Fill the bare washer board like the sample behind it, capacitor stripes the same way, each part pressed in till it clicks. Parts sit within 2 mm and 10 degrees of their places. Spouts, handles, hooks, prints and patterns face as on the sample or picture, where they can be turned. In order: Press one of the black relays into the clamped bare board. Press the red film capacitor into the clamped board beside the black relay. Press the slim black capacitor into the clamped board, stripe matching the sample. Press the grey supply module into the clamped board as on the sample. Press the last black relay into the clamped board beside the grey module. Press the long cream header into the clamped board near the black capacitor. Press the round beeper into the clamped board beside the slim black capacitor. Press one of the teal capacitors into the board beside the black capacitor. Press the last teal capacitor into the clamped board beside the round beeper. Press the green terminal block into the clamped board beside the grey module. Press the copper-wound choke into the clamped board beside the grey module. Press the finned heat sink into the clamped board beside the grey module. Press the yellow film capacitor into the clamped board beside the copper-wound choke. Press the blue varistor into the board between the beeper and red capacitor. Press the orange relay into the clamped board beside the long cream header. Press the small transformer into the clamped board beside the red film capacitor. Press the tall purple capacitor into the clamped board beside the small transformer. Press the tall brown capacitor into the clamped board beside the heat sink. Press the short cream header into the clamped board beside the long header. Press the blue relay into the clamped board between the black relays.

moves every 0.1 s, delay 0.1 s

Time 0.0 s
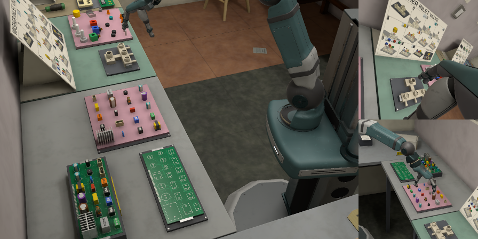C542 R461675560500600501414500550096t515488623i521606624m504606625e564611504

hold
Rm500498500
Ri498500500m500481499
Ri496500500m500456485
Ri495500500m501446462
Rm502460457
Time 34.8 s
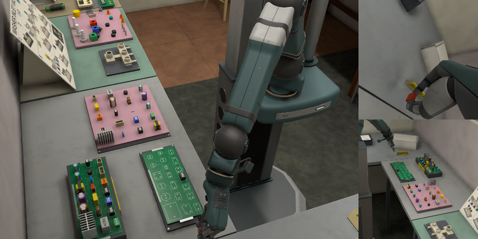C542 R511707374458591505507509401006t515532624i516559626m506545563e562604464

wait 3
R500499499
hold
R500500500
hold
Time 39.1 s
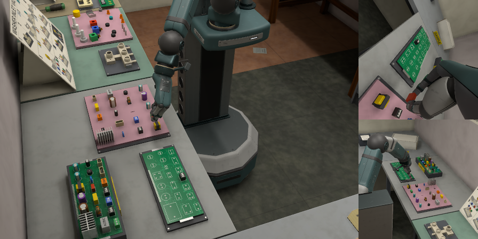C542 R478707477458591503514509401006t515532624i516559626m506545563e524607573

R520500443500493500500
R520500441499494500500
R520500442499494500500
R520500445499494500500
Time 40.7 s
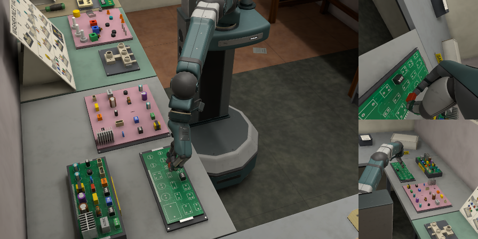C542 R492715432457590498531512406006t515532624i516559626m506545563e525645544

R500515500
R500507500
R500504500
R500503500
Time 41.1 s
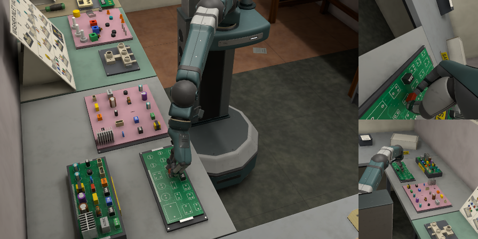C542 R492721432457590499531513406006t515532624i516559626m506545563e525649542

R500502500
R500501501498500501500
R500501501496499502500
R500500501495499503500
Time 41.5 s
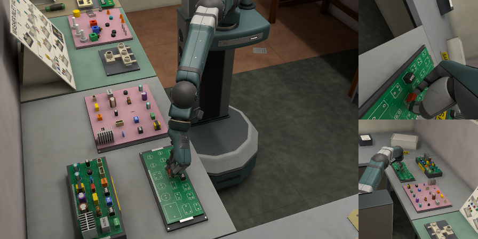C542 R492721432457590497531511406006t514531624i516559626m506545563e524648543

R500500501495499503500
R500501502495499502500
R500501502495499502500
R499501501495499502500
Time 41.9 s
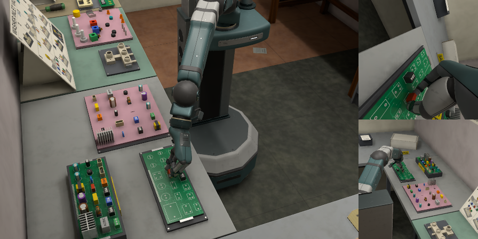C542 R492721433453588488532504406006t514531624i516559626m506545563e525641545

R499502501495499502500
hold
hold
hold
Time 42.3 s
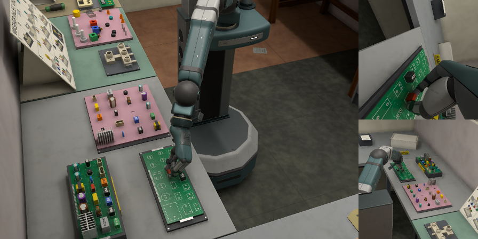C542 R491722433452586484533501406006t515531624i516559626m506545563e525639546

R500505500t503520493i503482492
R500509501t504530488i505472487
R500512502t505530487i506472486
R501515502t506530487i506471486
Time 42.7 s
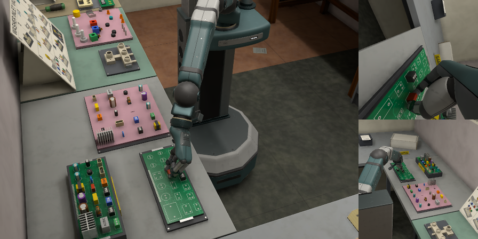C542 R491722433451586483533500406004t513533624i516559625m506545563e525640546

R501515502
R500513501t505529488i506470485
R500505500
R500497499
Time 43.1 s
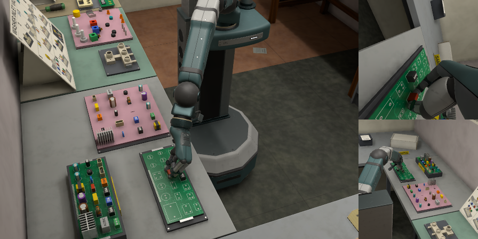C542 R491723433451586483533500406004t513533624i516559625m506545563e525640546

R500496499
R500497500
R500497500
hold
Rt502523491i504477490
R500498500t500508498i501492498
R501500500t500499500i499501500
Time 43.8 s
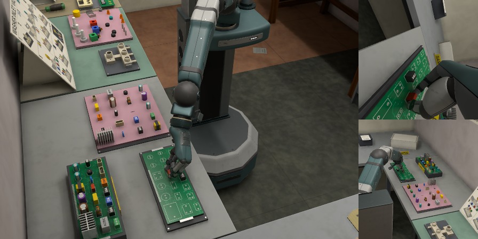C542 R491722433452586484533501406005t515532624i517559626m506545563e525640546

Rt500497500i499503500
R500498501t500496499i499505499
R500490501i500506500m500500502
R498479502t501498500i500504500m500499507
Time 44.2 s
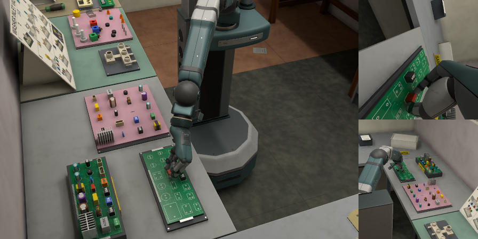C542 R491721433452586484533501406011t514528624i515563625m506545563e525639546

R492468510500503498500t501500501m500499505
R484463522500507496500t501500501i500499500m500500508
R473472538500512493500t501506499i501493498m500500505
R464486549501516491500t500501500i499499500m500500502
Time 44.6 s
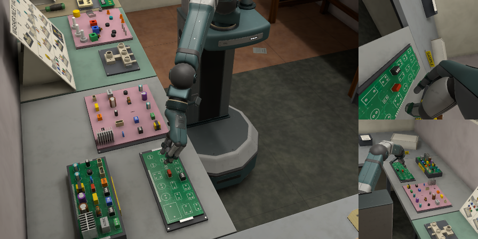C542 R487708440454588487526499403012t515527624i516566625m506543571e525630551

R459496554501518490500m500500502
R458500556500520490500i499503501
R458502557500520491500
R457503557500520491500
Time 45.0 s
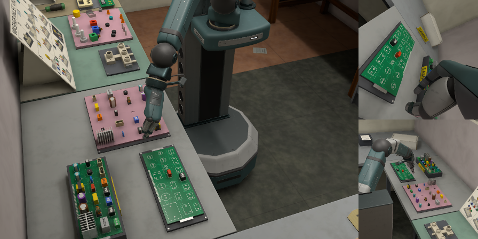C542 R468706466466594499495497400011t515528624i515565626m506543574e518615566

R457504557499521491500
R457504556499522491500
R459504555499521491500
R462504551499520492500
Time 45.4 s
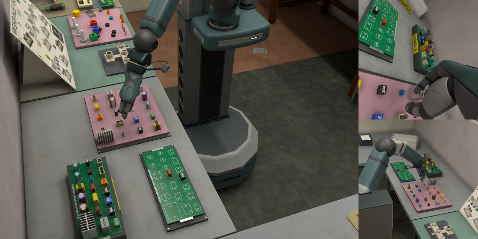C542 R454708487479598505467498405011t515528624i515565626m506543574e514611574

R470503540499515494500
R479501527499510497500
R489501514500505498500
R495500505
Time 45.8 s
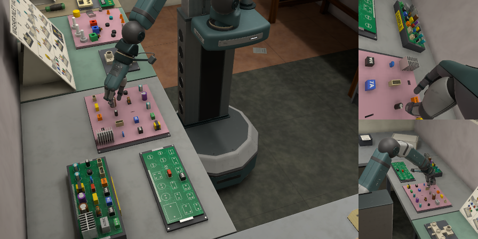C542 R443709502488599507449499414011t515528624i515565626m506543574e510608581

hold
R499500501
R500501501
R499507500
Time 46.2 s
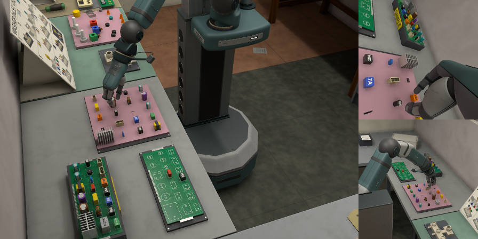C542 R443709502488599507449500414011t515528624i515565626m506543574e510608581

R499515500
R499523501
R500525501
R500521500
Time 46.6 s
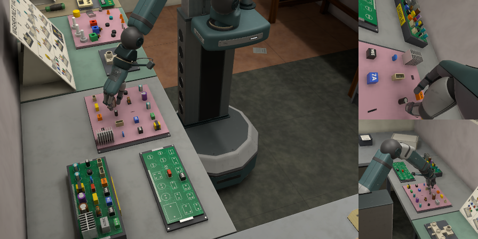C542 R442716503488599507449500414011t515528624i515565626m506543574e508610579

R500514500t500506500i501494500
R500509500
R500505500t500505500i501494500
Rt500505500i500494500
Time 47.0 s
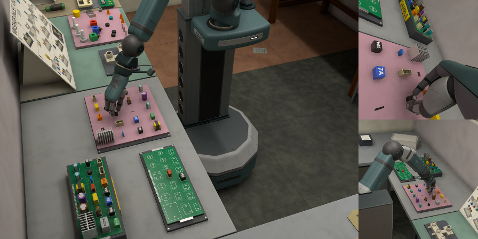C542 R442722502488599507449500414004t515533624i516560626m506543574e506613576

Rt500504500i500494500
Rt500502499i500497499
R501500500500500500500t500506498i501493497m500500498
Rt501511496i502489495m500500497
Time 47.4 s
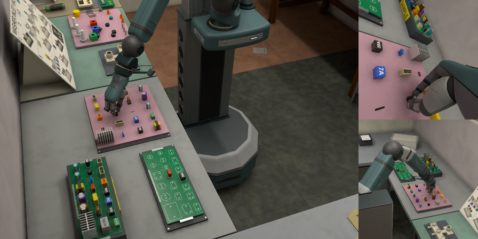C542 R442722502488599507449500414002t515534625i516558626m506543574e506614576

R500500500t501512496m500500497
R500498500t501513496i502489496m500500497
R500490500t501512496m500500497
R500480500i502488496m500500497
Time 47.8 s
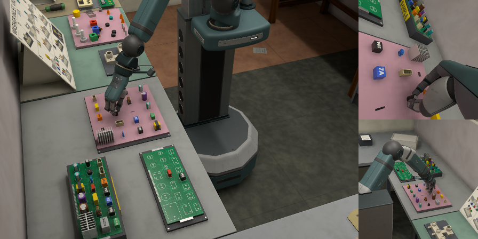C542 R442720502488599507449500414000t515535624i516557625m506544570e506613577

R503465497m500500497
R508456491499500499500
R520464476498500497500m500500497
R532481461497499495500
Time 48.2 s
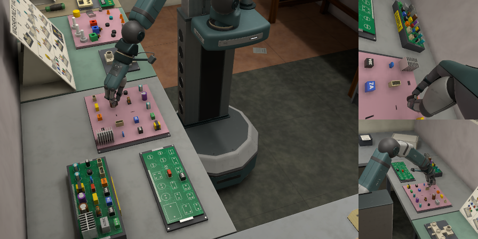C542 R445706499489599506449499414000t515535624i516557625m506544567e510608580

R539494451497499493500m500500497
R541500450497499493500
R542504450497500493500
R542505450497500493500m500501498
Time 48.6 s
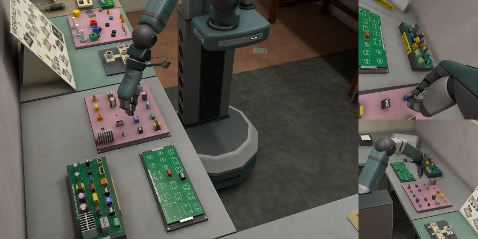C542 R462704479498600502450501413000t515535624i516557625m507544564e515610574

R540505453497500493500
R536504457497501494500
R528503467498501495500
R519503478499500497500
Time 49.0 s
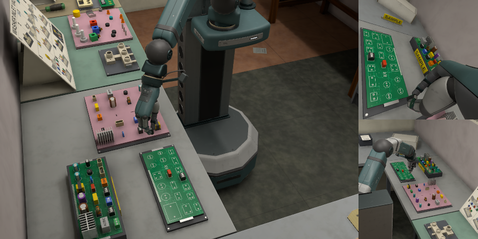C542 R478706460508600498449503414001t515535624i516557625m507545562e518618563

R510501489
hold
hold
hold
R501508501499501500500
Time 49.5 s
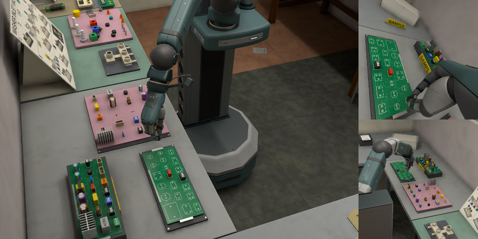C542 R481706456510599498449503414001t515535624i516557625m507545562e520621560

R501517501498502499500
R500525501
R499529500499501500500
R500524500
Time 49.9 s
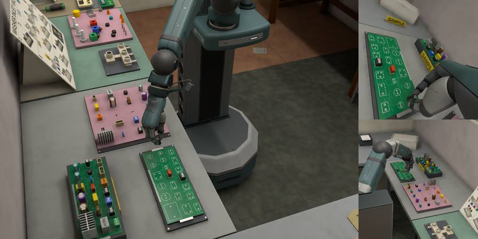C542 R482713456511599496448502415001t515535624i516557625m507545562e519623559

R500514500
R500507501
R500504500
R500503500
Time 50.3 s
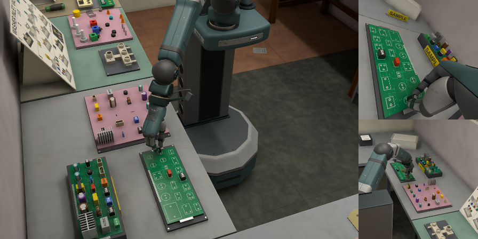C542 R482720456511599496448502415001t515535624i516557625m507545562e518626556

R500502500
R501501500499500500500
R501501501498500501500
R502501501497500501500
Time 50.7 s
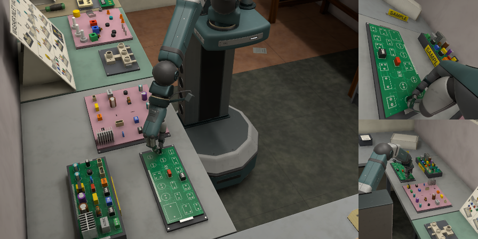C542 R482721456510599495448501415001t515535624i516557625m507545562e518626556

R502501500497500501500
R502501500497500501500
R502502500
hold
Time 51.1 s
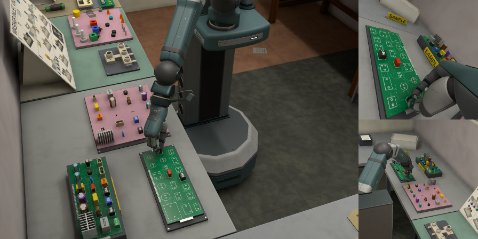C542 R482721456509599490448496415001t515535624i516557625m507545562e519624557

hold
hold
R501504500t503519493i503481492m500500501
R501508500t505528488i506471486
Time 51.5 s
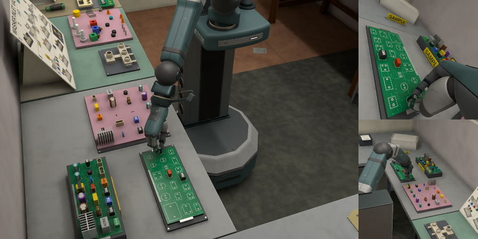C542 R482721456509599490448496415001t515535624i516557625m507545562e519624557

R501512501500500500500t505529487i506471485
R502514501
R502514501i506471485
R501513501t504528487
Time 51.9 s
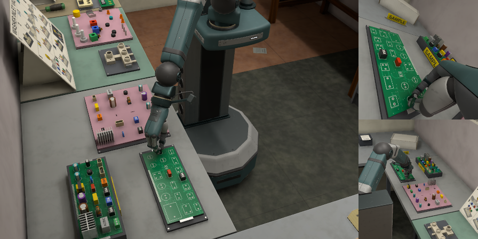C542 R483722456508599489448494415000t515537623i516557625m507545563e519625557

R501505500
R501498499
R501497499
hold
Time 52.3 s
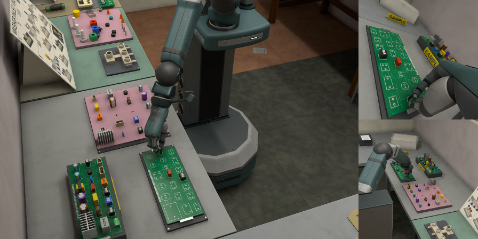C542 R483722456509599490448496415000t514537623i516557625m507545563e519624557

hold
Rt502515495i503484494
R500499501t500501500i500499500
Rt500498500i500502500
R501498500t500496500i499504500
R501491500
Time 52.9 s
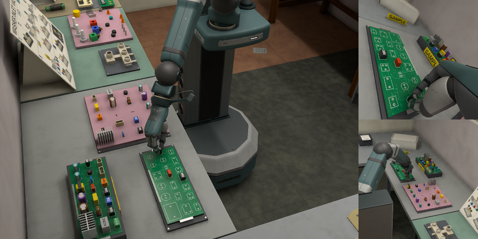C542 R483721456509599490448496415003t514535624i516560626m507545563e519624557

R499480501
R495467508500502500500m500499503
R489459516499504499500t501495500i500505499m500498504
R479469533499507499500t501493500i500507499m500497505
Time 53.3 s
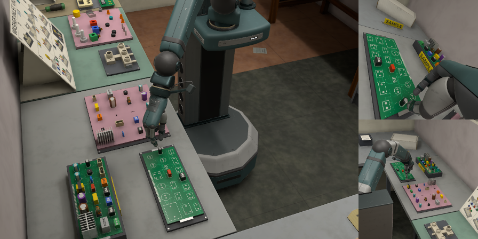C542 R481711458509599489446495416006t514532624i515562626m507544565e520620560

R470484547500511498500i500506500m500500506
R465494554500513497500
R463498556499514498500m500501504
R462501557499514498500
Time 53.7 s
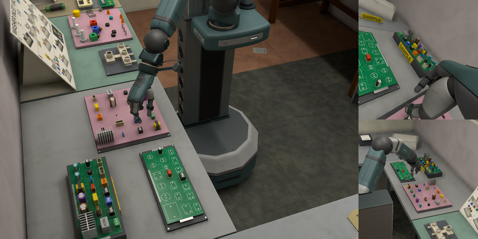C542 R469704478510599486433496426016t515526624i515569625m507543571e519609573

R462503557499514498500m499500502
R462504557499515498500
R462504557499515497500m500500501
R462504557499515498500
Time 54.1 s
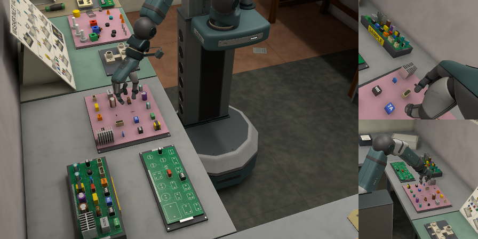C542 R453705502509598481418497442016t515525624i515569626m506543574e516603584

R462504557499516498500
R464504554499515498500
R467504550499514498500
R474503539499511499500
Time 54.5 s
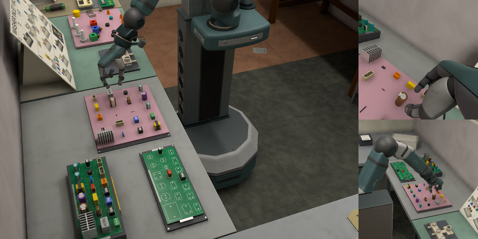C542 R437707526508597477406499465016t515525624i515569626m506543574e512601594

R482502527500507500500
R490501514500503500500
hold
R499500502
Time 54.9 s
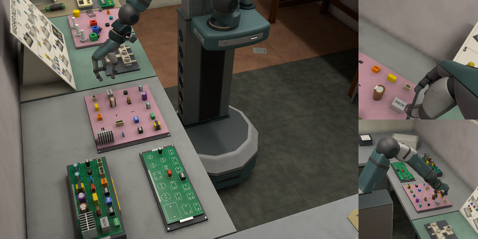C542 R432707533507597476404499471016t515525624i515569626m506543574e510601596

hold
R500501500
R501506495500499500500
R503513490500498500500
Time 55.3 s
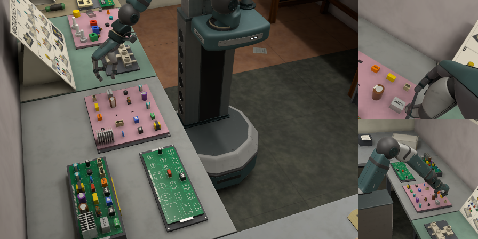C542 R432708533506597476404499471016t515525624i515569626m506543574e510601597

R504522490500498500500
R503528493500498500500
R502524496
R501516498t500503501i500495500
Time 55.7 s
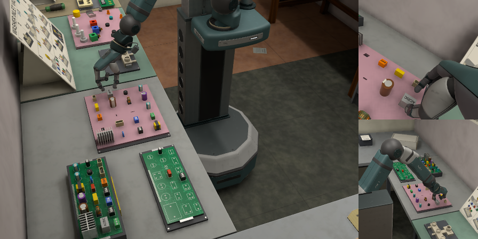C542 R433717530507597477405499468016t515525624i515569626m506543574e506604592

R501509500
R500505501t500504500i500494500
Rt500505500i500494500
R500500500t500505500i500494500
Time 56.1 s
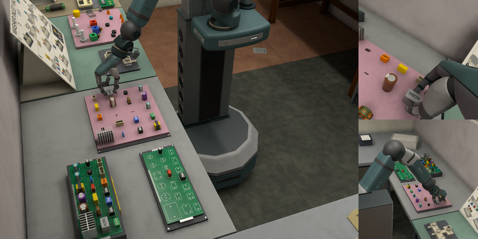C542 R433721530507597477405499468010t515529624i515563626m506543574e504606590

Rt500504500
Rt500503499i501495498
Rt501507498i502491497m500500498
Rt501511496i502487495m500500497
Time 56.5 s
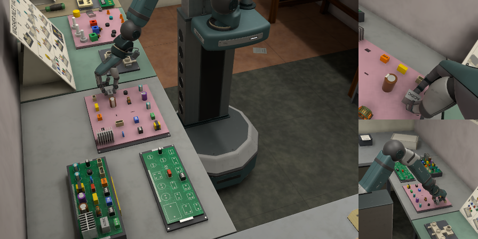C542 R433721530507597476405499468007t515530625i516561626m506543574e504606590

R500499500t501512496m500500497
R500490500t501513496m500500497
R500479500m500500497
R501465501503497500500t502512497m500500497
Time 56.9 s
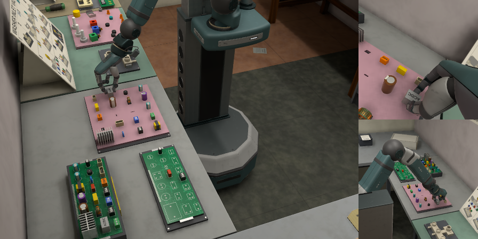C542 R433717530507597476405499468006t515531624i516560625m507544570e506605592

R502458501507493500500
R504467501513485499500i502488497m500500497
R505482500519478499500
R506492500521474498500t501513496m500500497
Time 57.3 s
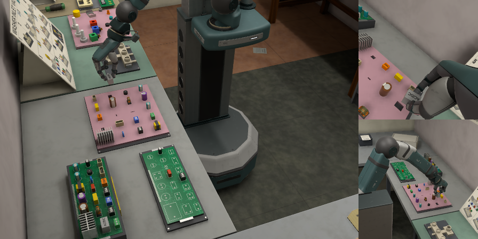C542 R435703531510599496414507450006t515531624i516560626m507544566e511601595

R507496501520473498500
R508497502518472498500i502488496m500501498
R508498502517472497500
R508500502517472496500
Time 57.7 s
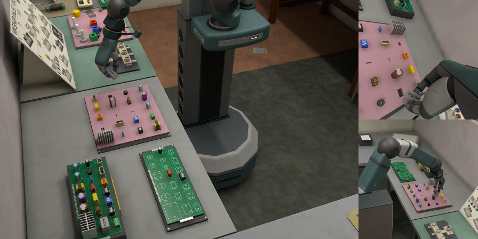C542 R438702533508596528441527424006t515531624i516560626m507545564e509603592

R508501502516471495500
R508501503515470494500
R508501503513470494500
R508502503512470493500
